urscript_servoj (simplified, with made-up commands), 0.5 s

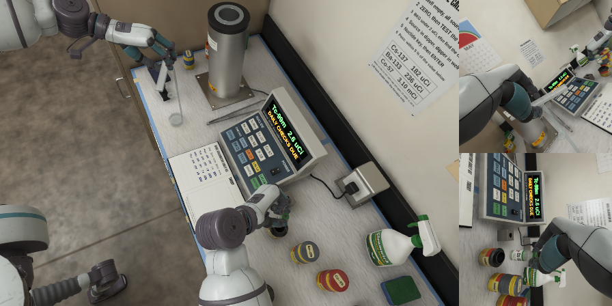R joints 136 35 -79 111 -133 84 -163, 819 -56 189, 53 -47 -70, 72 69 8, 4, tips 22 41 153, 24 75 155, 9 56 79. L joints 49 140 -22 109 -150 -29 -85, 668 470 307, 47 -22 -85, -76 40 -52, 20, tips 21 -36 153, 30 -76 155, 6 -77 154. Torso joints 269. Camera 571 -131 921, 23 38 -90, 91 -41 6
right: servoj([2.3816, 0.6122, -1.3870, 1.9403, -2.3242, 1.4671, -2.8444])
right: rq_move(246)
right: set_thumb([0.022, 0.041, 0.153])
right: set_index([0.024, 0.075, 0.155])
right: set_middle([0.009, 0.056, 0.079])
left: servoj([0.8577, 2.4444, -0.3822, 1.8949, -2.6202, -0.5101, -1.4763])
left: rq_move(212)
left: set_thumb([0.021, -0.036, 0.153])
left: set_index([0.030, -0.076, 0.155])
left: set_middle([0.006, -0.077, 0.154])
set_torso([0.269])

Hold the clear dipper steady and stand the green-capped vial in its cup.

right: servoj([2.3750, 0.5023, -1.3903, 2.0399, -2.3252, 1.5011, -2.7713])
right: rq_move(255)
right: set_thumb([0.023, 0.056, 0.149])
right: set_index([0.026, 0.061, 0.150])
left: servoj([0.8555, 2.4430, -0.3825, 1.8948, -2.6209, -0.5098, -1.4772])
left: rq_move(243)
left: set_thumb([0.021, -0.042, 0.152])
left: set_index([0.030, -0.070, 0.153])
left: set_middle([0.006, -0.076, 0.154])
